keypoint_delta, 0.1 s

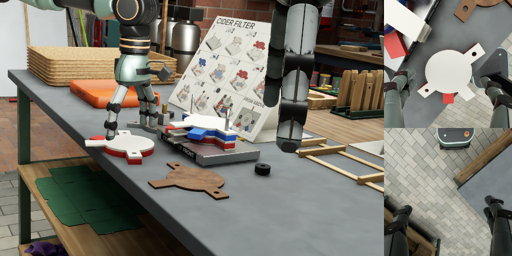R 88 86 400, 0 100 0, 15 0 99, 126, tips 0 -75 146, 12 74 147, -12 74 147. L -103 265 939, 0 100 0, -46 0 -89, 117, tips 0 68 145, 12 -66 147, -12 -66 147. Base. Camera 317, 2 27 96, 100 -9 0

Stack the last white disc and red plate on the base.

R500500500500500500500500500i500500500m500500500 L499515499502500505499499497t500497500i500501500m500502500 B500500500
